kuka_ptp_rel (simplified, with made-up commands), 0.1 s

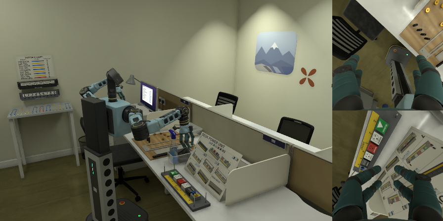R joints 93 130 -79 122 83 -100 -21, 209 -579 1006, 1 -22 -98, 98 20 -3, 26, tips 18 -21 131, 19 21 131, -19 21 131, -19 -21 131. L joints 150 83 -112 126 -61 116 -22, 309 322 1127, 0 1 -100, 34 -94 -1, 112, tips 19 66 131, 19 -66 131, -19 -66 131, -19 66 131. Torso joints 669. Base. Camera -924 -1514 1672, 68 68 -28, 70 -71 -2

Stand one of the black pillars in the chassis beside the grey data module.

R: PTP_REL {A1 -4.20, A2 -2.78, A3 5.75, A4 0.62, A5 3.62, A6 -0.04, A7 0.95}
L: PTP_REL {A1 0.05, A2 -0.01, A3 -0.06, A4 0.01, A5 0.01, A6 -0.02, A7 0.01}
